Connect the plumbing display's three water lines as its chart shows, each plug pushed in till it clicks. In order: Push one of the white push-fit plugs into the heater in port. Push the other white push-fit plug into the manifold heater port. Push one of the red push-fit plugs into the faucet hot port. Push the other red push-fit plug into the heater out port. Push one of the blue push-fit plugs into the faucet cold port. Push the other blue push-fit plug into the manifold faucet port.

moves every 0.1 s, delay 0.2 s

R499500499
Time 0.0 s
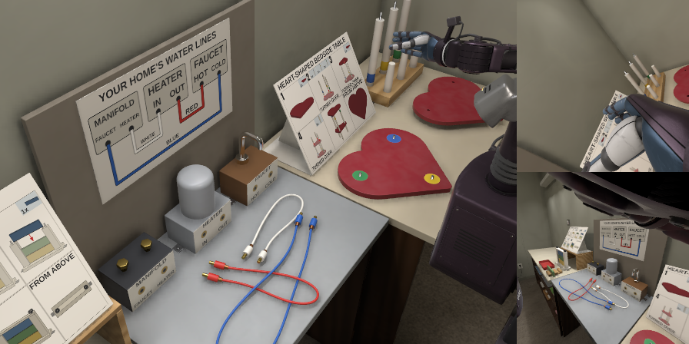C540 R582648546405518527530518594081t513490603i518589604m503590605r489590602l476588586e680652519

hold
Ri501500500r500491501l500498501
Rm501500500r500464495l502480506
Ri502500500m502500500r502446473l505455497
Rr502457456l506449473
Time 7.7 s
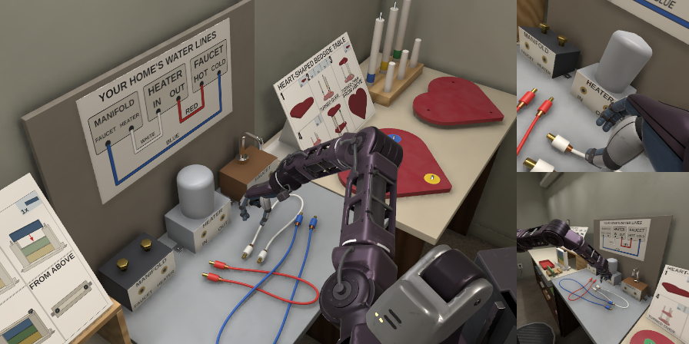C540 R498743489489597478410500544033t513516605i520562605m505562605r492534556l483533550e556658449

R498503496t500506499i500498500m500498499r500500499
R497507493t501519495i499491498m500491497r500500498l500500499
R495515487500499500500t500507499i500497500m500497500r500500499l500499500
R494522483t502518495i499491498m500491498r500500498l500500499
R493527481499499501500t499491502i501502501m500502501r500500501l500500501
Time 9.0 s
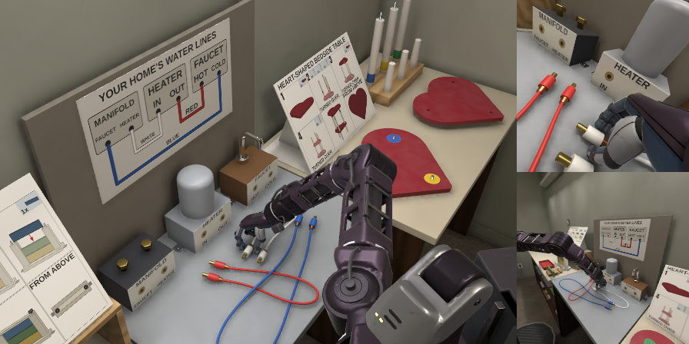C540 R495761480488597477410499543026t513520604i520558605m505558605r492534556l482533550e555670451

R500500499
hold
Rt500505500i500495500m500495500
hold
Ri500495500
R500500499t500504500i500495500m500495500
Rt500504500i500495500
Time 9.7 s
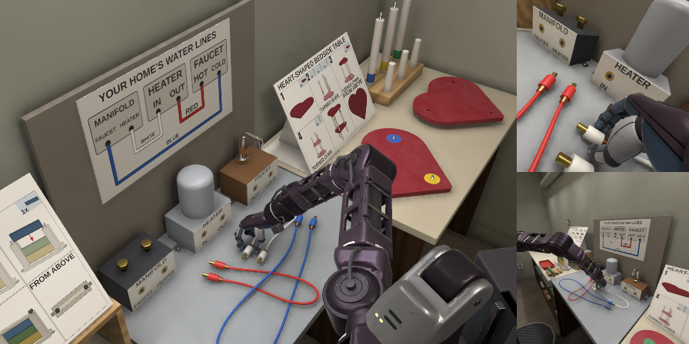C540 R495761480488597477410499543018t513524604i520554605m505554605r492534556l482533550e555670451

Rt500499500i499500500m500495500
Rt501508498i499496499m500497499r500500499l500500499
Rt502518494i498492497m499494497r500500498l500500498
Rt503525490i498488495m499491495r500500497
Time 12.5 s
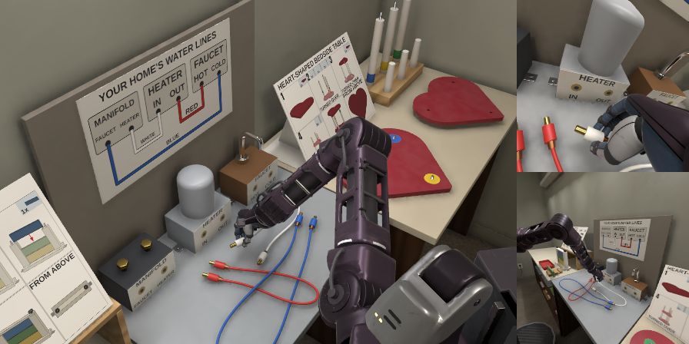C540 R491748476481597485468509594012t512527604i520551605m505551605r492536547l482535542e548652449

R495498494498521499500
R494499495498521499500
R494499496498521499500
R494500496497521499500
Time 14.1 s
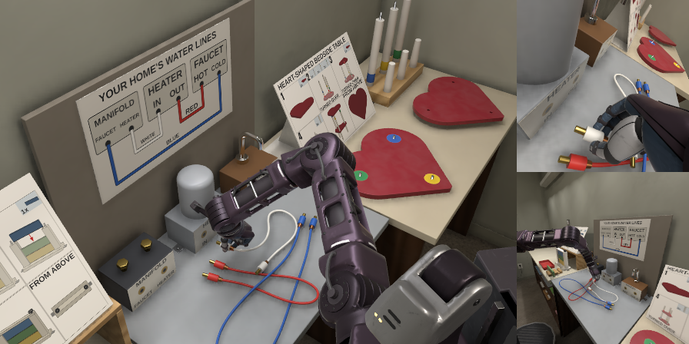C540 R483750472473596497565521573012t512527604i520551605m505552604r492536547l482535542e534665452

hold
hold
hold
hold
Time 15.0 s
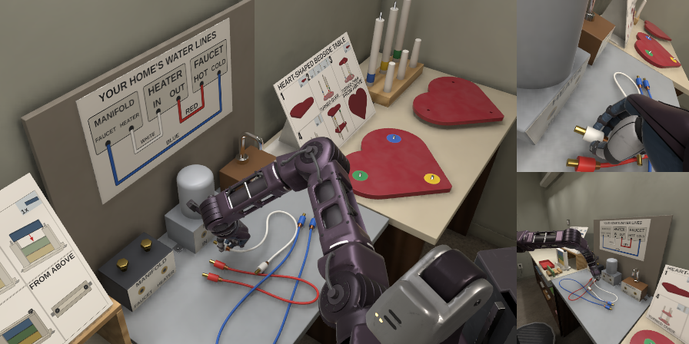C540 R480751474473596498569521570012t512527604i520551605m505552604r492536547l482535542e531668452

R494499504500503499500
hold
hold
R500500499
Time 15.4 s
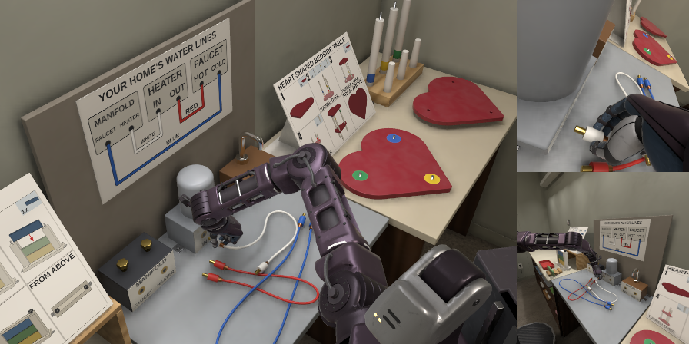C540 R476751476475597498573520566012t512527604i520551605m505552604r492536547l482535542e528671452

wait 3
R500499499
hold
hold
R499499501
R497499504
R494499505
R493499505
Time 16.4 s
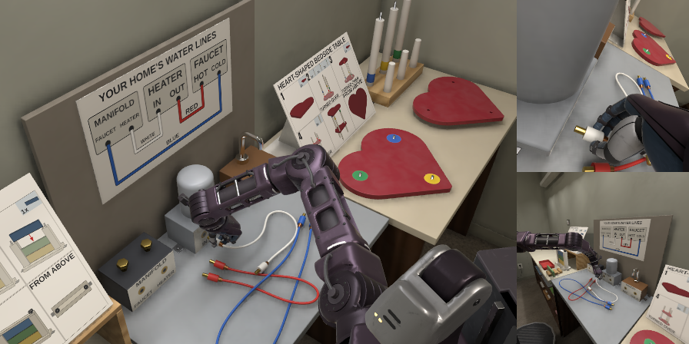C540 R476751477475597499573520566012t512527604i520551605m505552604r492536547l482535542e528672451

R493499504
R494500503
R496500502
R498499501
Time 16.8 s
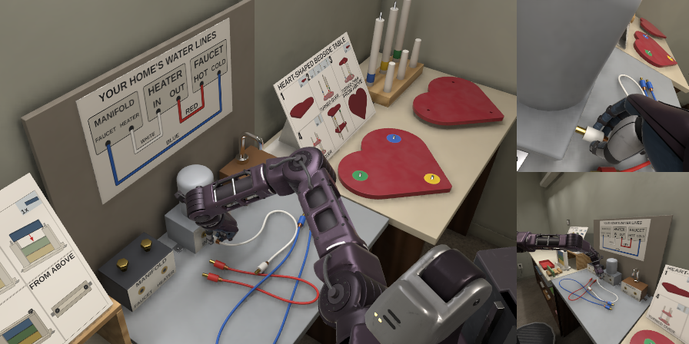C540 R473751479475597498573520566012t512527604i520551605m505552604r492536547l482535542e526673451

Rt505516494i498490496m500494498
Rt505518493i498489496m500493497
R499500500t506520492i497488495m500491497
Rt506521492i497487495m500491496
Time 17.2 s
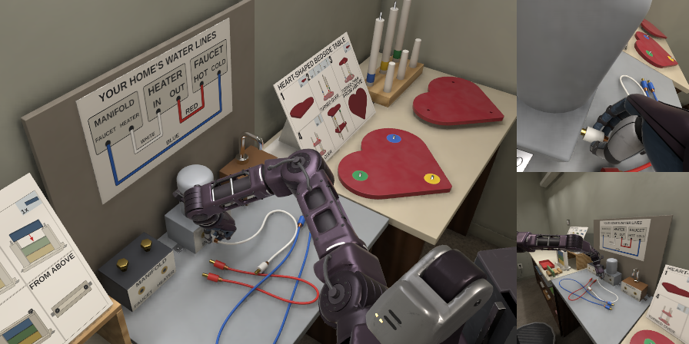C540 R473751480475597498573520566012t512527604i520551605m505552605r492536547l482535542e526674451

hold
R498499500t507527487i498484493m499487494l500500501
R497499501t509539474i496476488m498480489
R496499501t510542470i495474486m498478487
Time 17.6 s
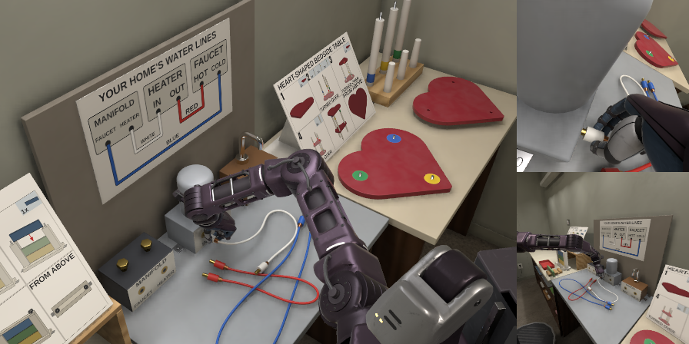C540 R473751480475597498573520566011t512528604i520551605m506552605r492536547l482535542e525674451

R493500502t510543469i494472485m498476486
R491499503
R488499503
R488498503
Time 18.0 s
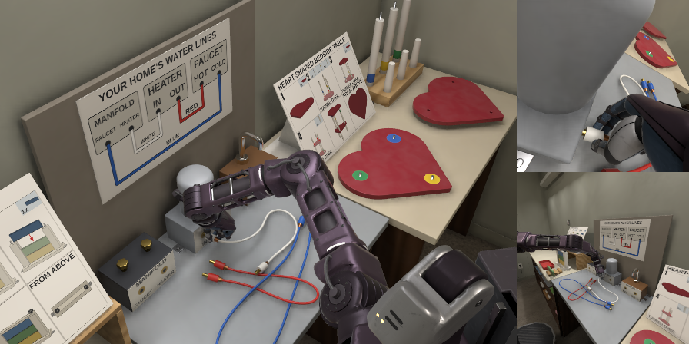C540 R472751480475597498573520565010t511530603i521551605m505552605r492536547l482535543e524675451

R487498503t510542469i495473486
R486499503
R485498503
R485498503
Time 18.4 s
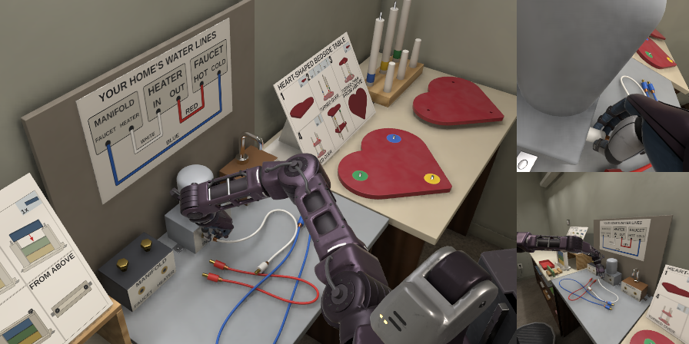C540 R471751481477597498574519565009t509531603i520552606m504553605r492536547l482535543e523677450

hold
hold
hold
R487499502t512539471m500472484
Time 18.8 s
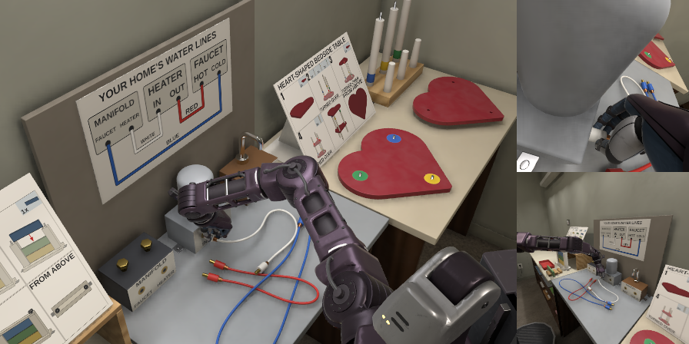C540 R471751481477597498574518564009t507532602i520553606m503555606r492536547l482535543e522678450

R487500501
hold
R487499500
R486499499
hold
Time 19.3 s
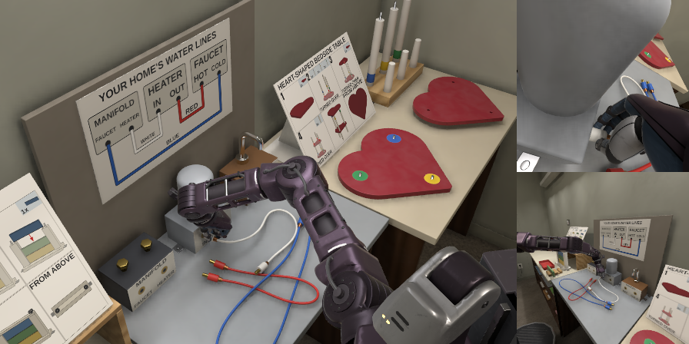C540 R470751481477597499575518564009t507533602i520553606m503555606r492536547l482535543e522677450

R486500499
R488501500
R488500501
R489499501
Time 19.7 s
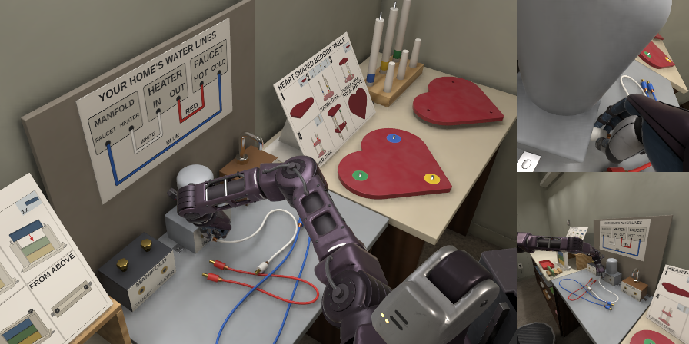C540 R470751481477597499574518564009t508534601i521554607m503556606r492536547l482535543e521678450

hold
R491499499
hold
hold
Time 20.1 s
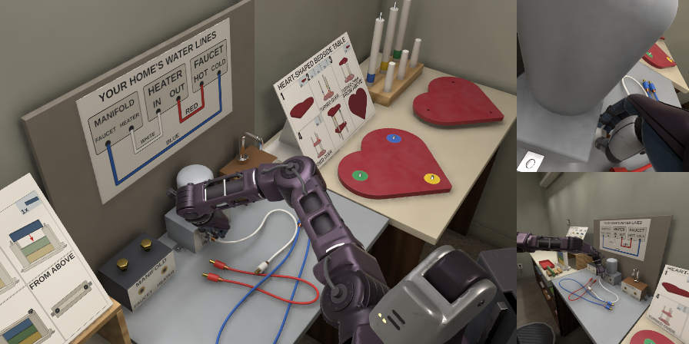C540 R469751481476597499574519564009t509534602i521554607m504556606r492536547l482535543e521678450

R496499497
R500499496
R503500495
R504500495
R504499495
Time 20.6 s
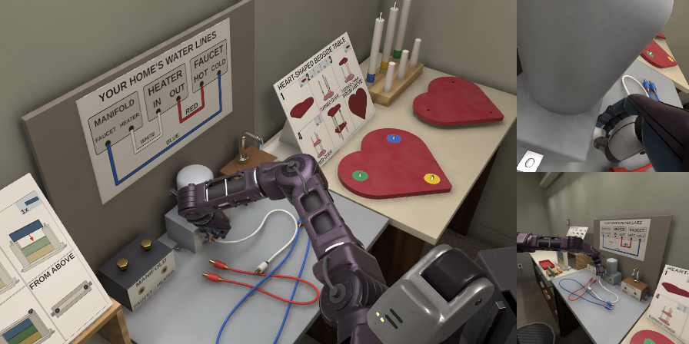C540 R470751481475597499573520565009t510533602i521554607m505555606r492536547l482535543e523676451

hold
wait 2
R502499497t503523489i496484495m499486494
Rt500501500i500500501m500499500
Rt500498500i500502500m500502500
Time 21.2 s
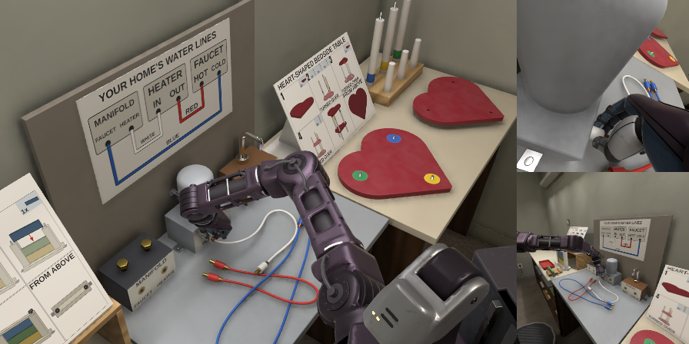C540 R470751480474597499573520566009t512533602i522554607m506554606r492536547l482535543e524675451

R502498497t500497499i500504499m500504499
R504494496t499489500i499508498m500509499r500500501l500500501
R508488494t500486501i499509498m500509499r500500503l501498504
R516479489500497500500t500489501i499504499m500503499r500499503l500499503
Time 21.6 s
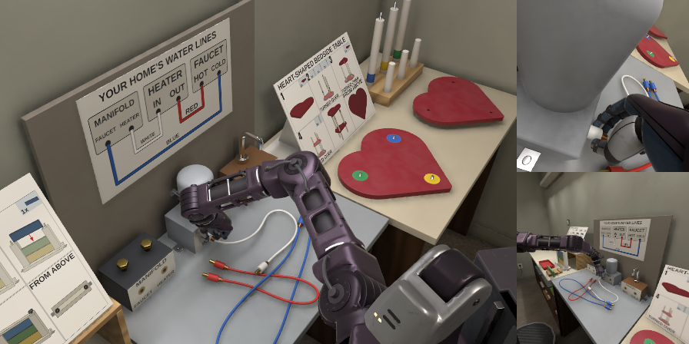C540 R471751480475597499573520566016t512529602i522558606m506558606r492536547l482535543e525674451

R523471485501494500500t501495501i499500500r500498505l500499504
R528469483502486499500r500499503l500499503e531462499
R529472483502479499500m500499500r500500503e530454494
R528478484503474499500i500499500r500500502l501499502
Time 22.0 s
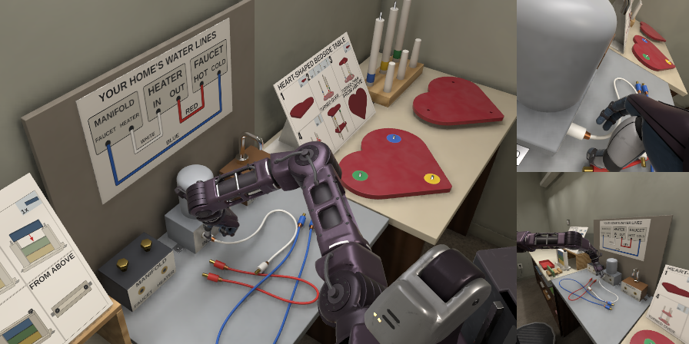C540 R477742476475597498569519569034t512517604i520563605m506563605r492534552l482534547e534664452

R527482486503473499500
R527488488503473499500r500500501
R526491490503474499500r500500501
R526495491503474500500
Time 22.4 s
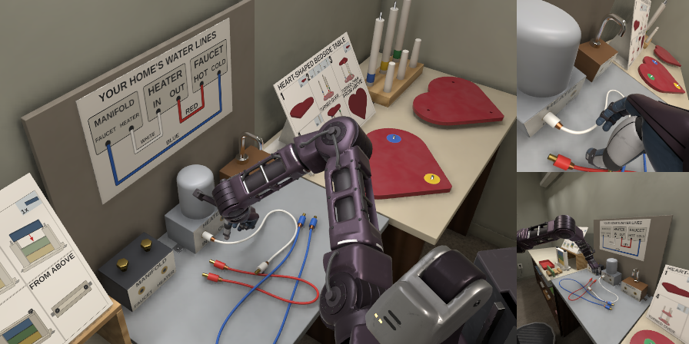C540 R488734470477597494542515589033t513517604i520562605m506562605r492534554l482532550e546648448

R525496492503474500500r500499501
R524499493503473501500
R523501495503474501500
R523503497503474501500
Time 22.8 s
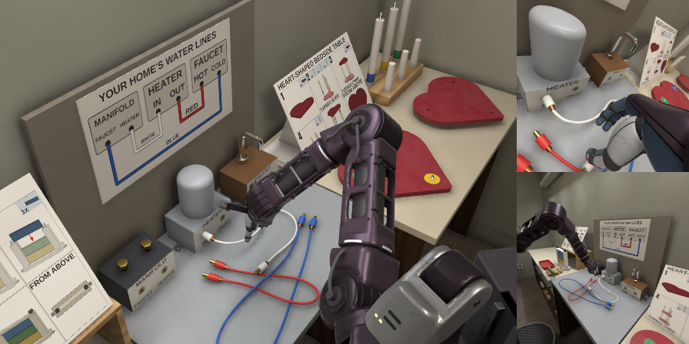C540 R498732467480597491508511599033t513517604i520562605m506562605r492534555l482532550e556640443

R522505498502474501500
R520507500502474502500
R518510501502474502500
R515512503503474503500
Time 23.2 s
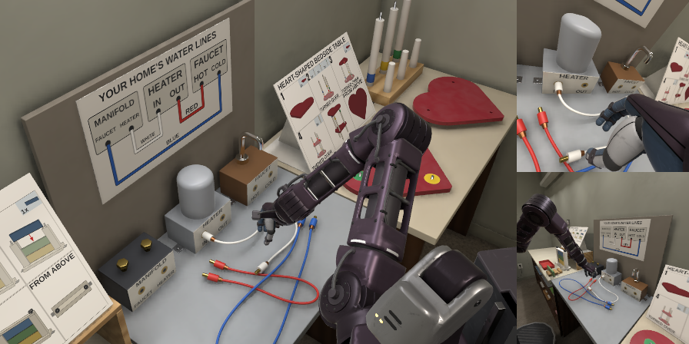C540 R507734466482597487473507596033t513517604i520562605m506562605r492534556l482532550e567640439

R511515505502474503500
R507517508502476502500
R502518509501478502500
R496517510501481502500
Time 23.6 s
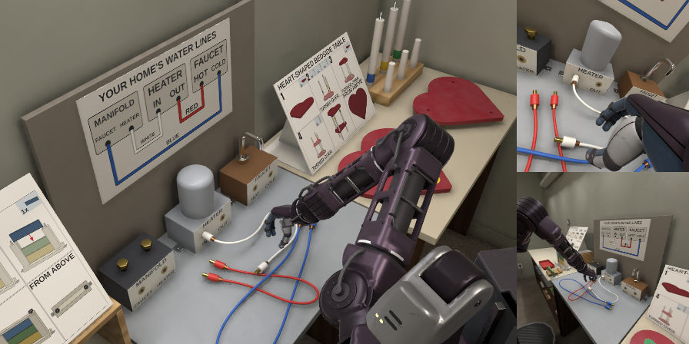C540 R513739468483597484441503581033t513517604i520562605m506562605r492534556l482532550e575646439

R492515510501485502500
R491512508501490501500
R492508505501494500500
R495504502
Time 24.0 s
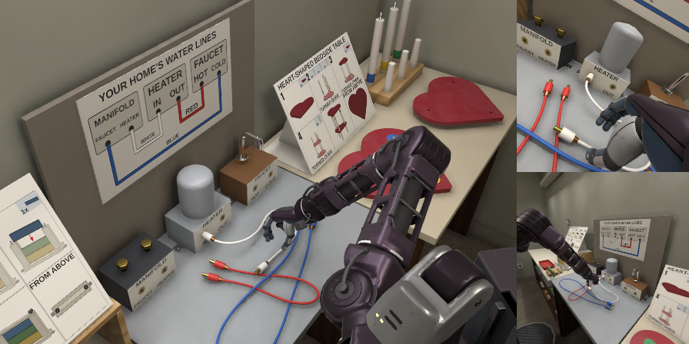C540 R512746472484597481423500564033t513517604i520562605m506562605r492534556l482532550e573654442

hold
R499500499500500500500
hold
R499499499
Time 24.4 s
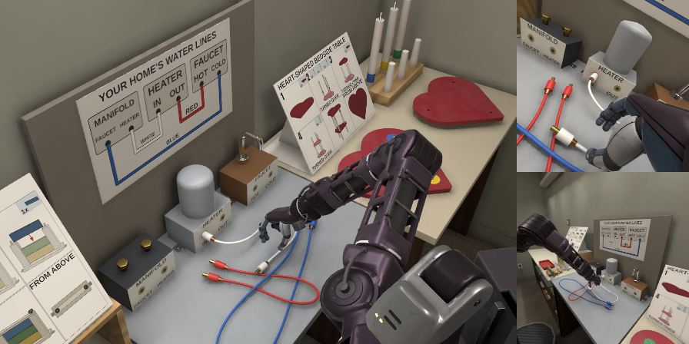C540 R510748473485597481421500561033t513517604i520562605m506562605r492534556l482532550e572656443

hold
R498500497
R495503494500500501500
R491510488498499502500
R486520483496498503500
R486525483496497503500
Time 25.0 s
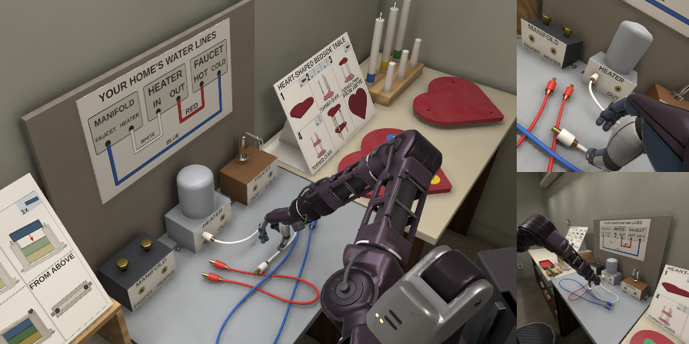C540 R509748472484597481421499561033t513517604i520562605m506562605r492534556l482532550e573658444

R489525488
R495520493
R498514497
R499508499
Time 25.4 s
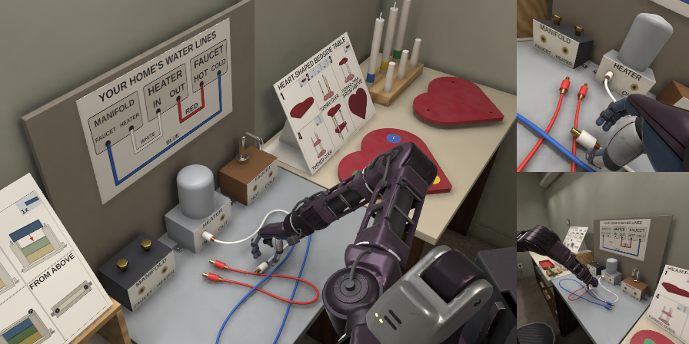C540 R505758467482595476419500559033t513517604i520562605m506562605r492534556l482532550e572667446

hold
hold
hold
R500497499t499504500i500494500m500495500
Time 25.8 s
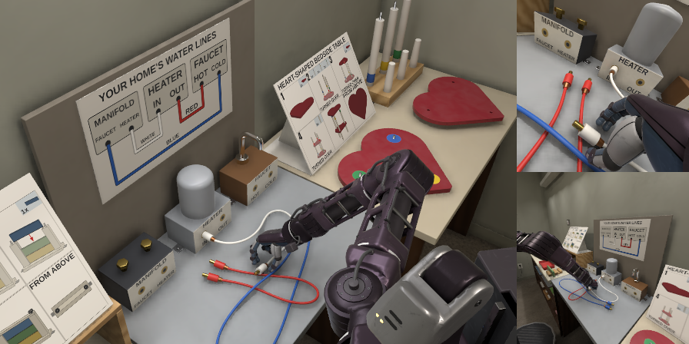C540 R505760467482595476419500559033t513517604i520562605m506562605r492534556l482532550e572669446

R500494498
R500494494499499501500t500504500m500495500
R500496491498499501500t500503500i499497500
R500499493t501516496i499491498m499492498r500500498l500501499
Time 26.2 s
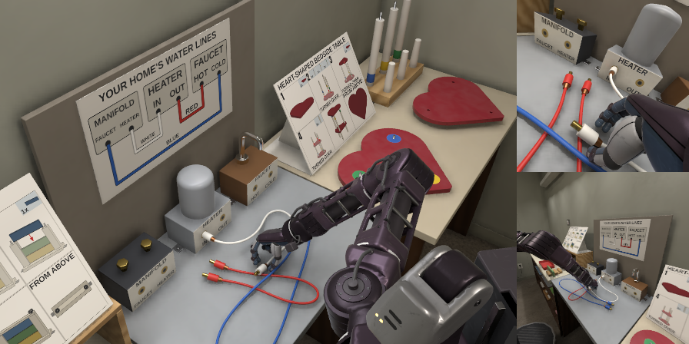C540 R505759466482595476419500559025t512520604i520557606m506558605r492534556l482532550e572668445

Rt500504499i499496499m500497499r500500499l500501500
R499503499t500497501i500502500m500501500r500500501
R499504499i500505501m500504501r500500501l500500501
R499504499i500505501
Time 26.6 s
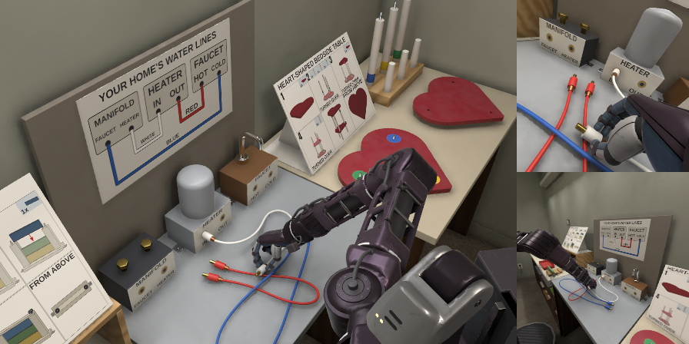C540 R505759464482595474418500558012t513528603i520552605m505553604r492534554l482533549e573668445

R500502499i500502500
R500501499i501500500
Ri500499500
hold
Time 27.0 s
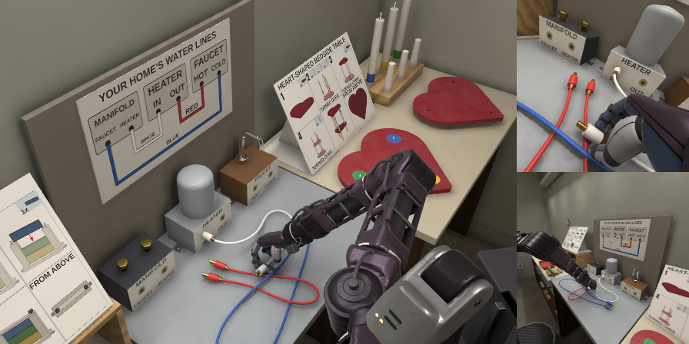C540 R505760464482595474418500558021t513523604i520557605m505557605r492534555l482533550e573669445

hold
Rt499504500i500494500m500496500
R500500498
Rt499504500i500494500m500495500
Rt500499500i500499499m500495500
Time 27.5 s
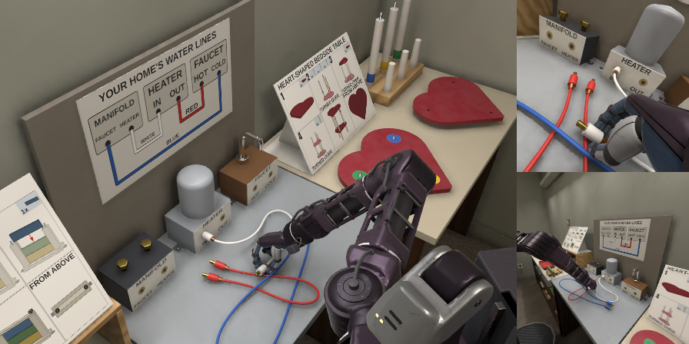C540 R505760464482595474418500558016t513525604i520553606m505554605r492534555l482533550e573669445

R499500499m500495500
Rt500502500i500497499m501500500
Rt501512497i499493498m500497498r500500499l500500499
Rt502520493i498489497m500493496r500500497l500500498
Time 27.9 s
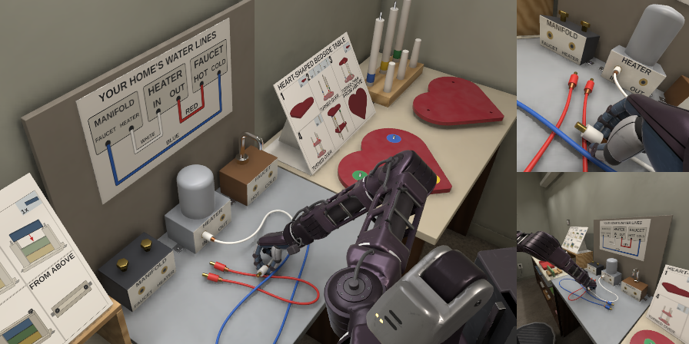C540 R505760464482595474418500558015t512524605i520552605m505550605r492534555l482533550e573669445

Rt503525490i498486496m499490495l501500498
Rl501500498
Ri497486495r500500498l501500498
Rr500500498
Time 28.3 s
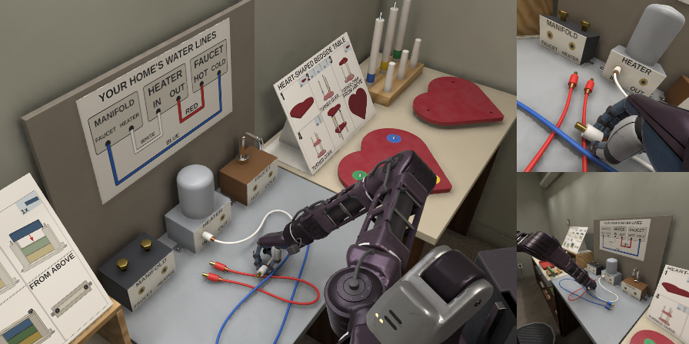C540 R505760464482595474418500558011t512527604i521551606m505550605r492533553l482533548e573669445

Rr500500498l500500498
hold
Rr500500498l500500498
R499497499
